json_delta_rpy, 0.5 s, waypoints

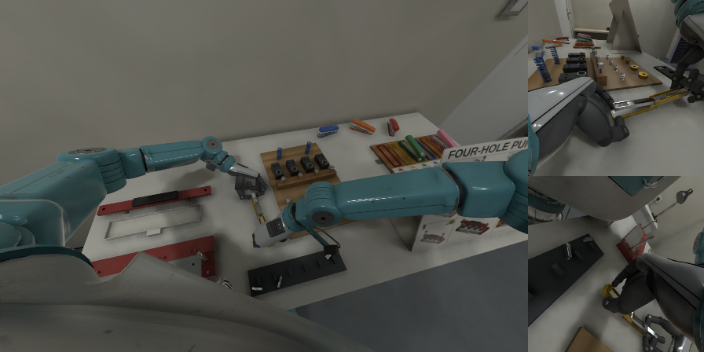R 299 64 27, 14 10 -98, -59 81 0, 16, tips 15 24 124, 16 68 125, 6 44 74. L 425 154 -2, -57 -42 -71, -59 81 -1, 9, tips 18 -30 106, 18 -63 108, 7 -45 62. Base. Camera 153 24 534, 56 20 -80, 33 -94 0

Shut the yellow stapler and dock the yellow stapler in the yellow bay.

{"right": {"position": {"x": 0.3, "y": 0.1, "z": -0.1}, "grip": 0.15, "thumb": {"thumb_x": 0.1, "thumb_y": -0.5, "thumb_z": 0.0}, "index": {"index_x": -0.7, "index_y": -6.7, "index_z": 0.1}, "middle": {"middle_x": 0.0, "middle_y": -0.2, "middle_z": -0.3}}, "left": {"position": {"x": 0.1, "y": 0.5, "z": -2.2}, "rotation": {"roll": 0.2, "pitch": 0.2, "yaw": 0.2}, "grip": 0.00, "thumb": {"thumb_x": 0.0, "thumb_y": -6.9, "thumb_z": -4.0}, "index": {"index_x": 2.4, "index_y": 10.1, "index_z": -4.9}, "middle": {"middle_x": 0.0, "middle_y": 0.0, "middle_z": -0.1}}, "base": {"forward": -0.1, "left": 0.0, "turn_left": 0.0}}
